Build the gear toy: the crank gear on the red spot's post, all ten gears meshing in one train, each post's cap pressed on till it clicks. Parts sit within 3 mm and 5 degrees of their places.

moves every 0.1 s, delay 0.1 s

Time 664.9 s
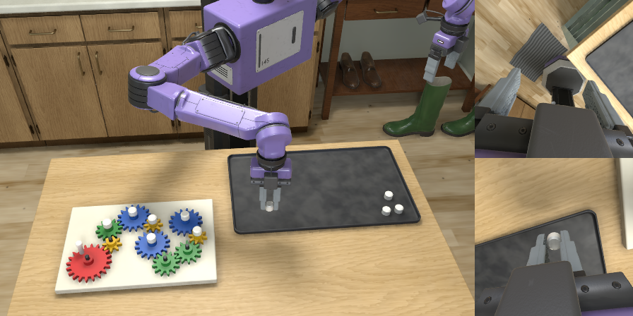C543 R514735455500599486400501504021e439680505 L641699553500600500425500433094e611637631

R432501471
R432501472
R432502472
R433504473
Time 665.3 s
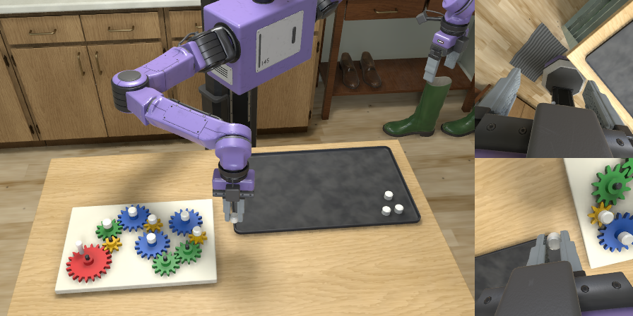C543 R492735446500599486400501504021e429687511 L641699553500600500425500433094e611637631

R438509475
R447515478
R463519485
R479519491
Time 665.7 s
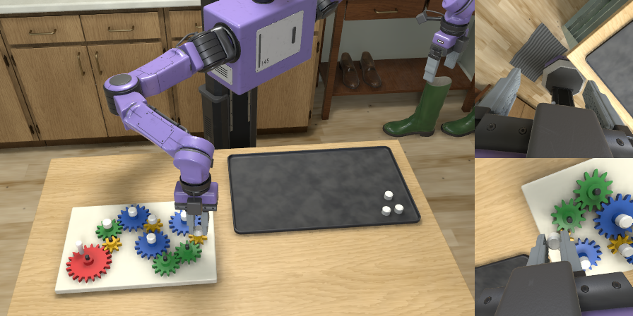C543 R473738437500599486400501504021e425692514 L641699553500600500425500433094e611637631

R492513497
hold
hold
hold
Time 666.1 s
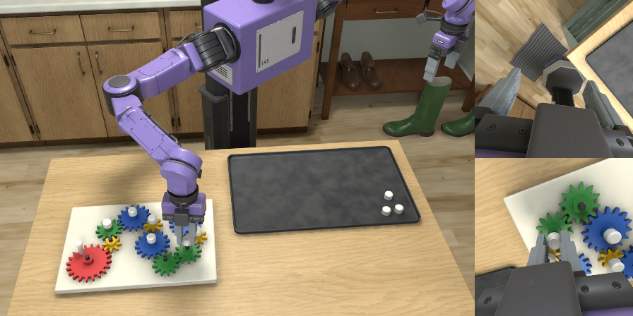C543 R469742436499599486400500505021e424692514 L641699553500600500425500433094e611637631

hold
R500500500
hold
hold
R501500500
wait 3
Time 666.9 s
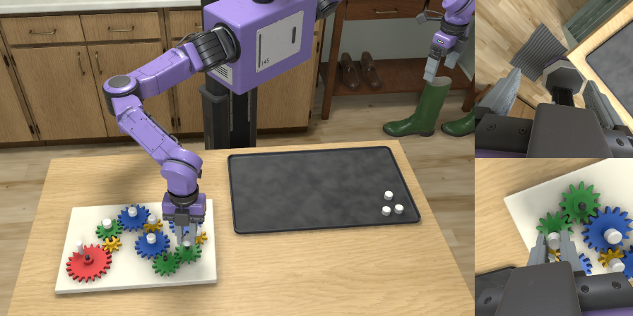C543 R469742436499599486400500505021e424692514 L641699553500600500425500433094e611637631

R500502500
R499505499
R499508499
R499510499
R500511500
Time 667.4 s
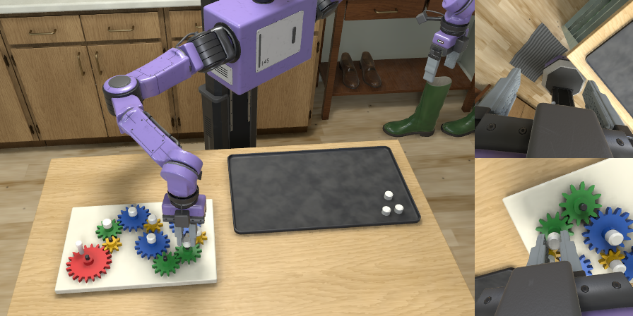C543 R469744436499599486400500505021e424692514 L641699553500600500425500433094e611637631

R500511500
R500511500
R500510500
R500509500
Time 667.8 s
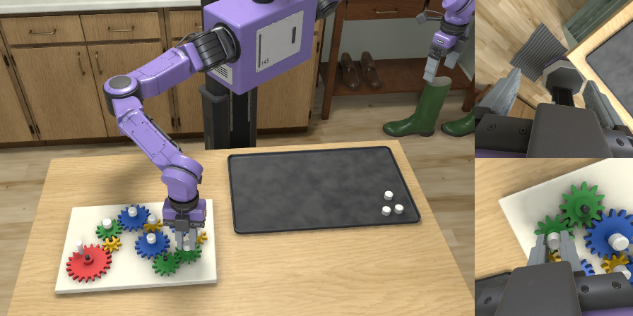C543 R469747436499599486400500504021e424692514 L641699553500600500425500433094e611637631

hold
hold
R501508499
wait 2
R501503500
